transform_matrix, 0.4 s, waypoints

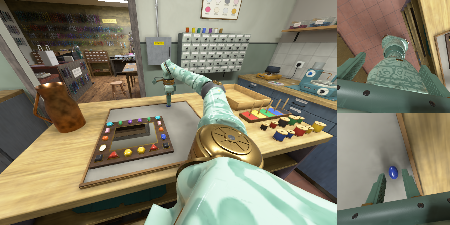R 341 -686 1103, 0 -1 -100, 49 -87 1, 33. L 337 90 1392, 0 0 -100, 0 -100 0, 110. Base. Head -68 32. Camera 90 -83 1427, 33 -79 -52, -92 -38 0
right matrix: 0.870 0.493 0.000 0.341 0.493 -0.870 -0.007 -0.686 -0.003 0.006 -1.000 1.103; gripper: 0.033
left matrix: 1.000 0.002 -0.001 0.337 0.002 -1.000 -0.001 0.090 -0.001 0.001 -1.000 1.392; gripper: 0.110
base: 0.000 0.000 0.000
head: -1.179 0.550

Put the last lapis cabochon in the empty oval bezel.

right matrix: 0.870 0.493 0.001 0.340 0.493 -0.870 -0.006 -0.686 -0.002 0.006 -1.000 1.089
head: -1.177 0.550
